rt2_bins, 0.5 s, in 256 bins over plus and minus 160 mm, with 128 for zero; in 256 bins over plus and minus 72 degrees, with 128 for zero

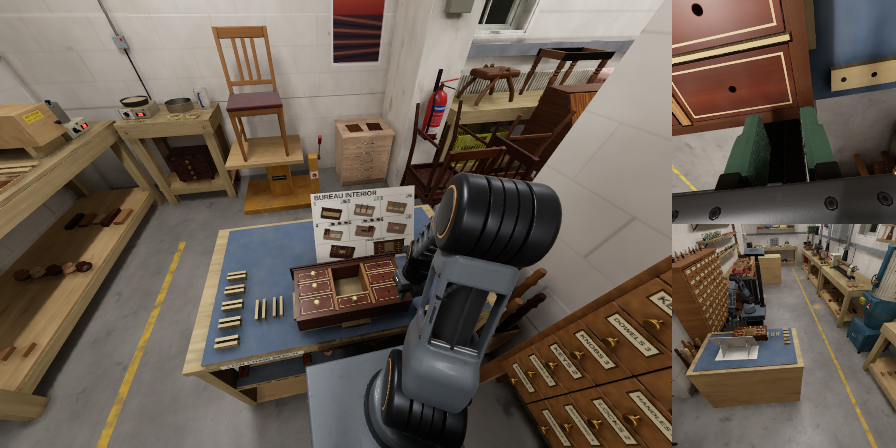R 329 -139 906, 0 1 -100, -2 -100 -1, 30. Base. Head -11 44. Camera 20 151 1562, 70 -14 -70, -19 -98 0

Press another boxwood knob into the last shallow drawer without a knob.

0 116 38 117 128 128 128 175 128 128 128 128 128
